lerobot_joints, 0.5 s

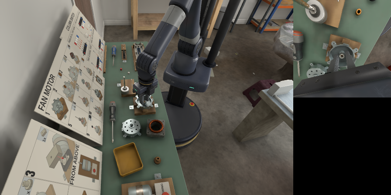R joints 17 31 97 0 51 101, 454 -120 50, 1 -1 -100, -88 47 -1, 24. Torso joints 442. Base. Camera 946 45 652, -64 -20 -75, -35 93 5
{"j1.pos": 16.9, "j2.pos": 31.1, "j3.pos": 97.1, "j4.pos": -0.3, "j5.pos": 51.0, "j6.pos": 101.3, "grip.pos": 22, "t1.pos": 442.5, "forward.pos": 0.0, "left.pos": 0.0, "turn_left.pos": 0.0}

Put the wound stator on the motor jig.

{"j1.pos": 13.9, "j2.pos": 30.2, "j3.pos": 93.1, "j4.pos": -0.2, "j5.pos": 55.9, "j6.pos": 96.2, "grip.pos": 58, "t1.pos": 442.4, "forward.pos": 0.1, "left.pos": -0.1, "turn_left.pos": 0.0}
